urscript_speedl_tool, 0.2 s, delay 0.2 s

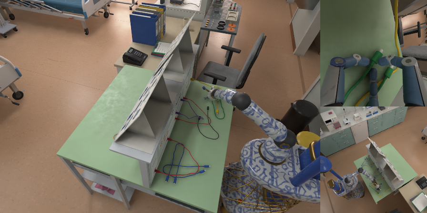R 416 1171 1147, 8 74 67, 90 -34 26, 23, tips 0 -19 133, 17 10 133, -17 9 133. Base. Camera 1185, 0 75 66, 100 0 0

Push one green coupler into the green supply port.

speedl(in_tool([-0.003, -0.001, 0.006, 0.00, 0.00, 0.00]), a=5)
rq_move(214)
set_thumb([0.000, 0.000, 0.000])
set_index([0.000, 0.000, 0.000])
set_middle([0.000, 0.000, 0.000])
set_base([0.000, 0.000, 0.00])
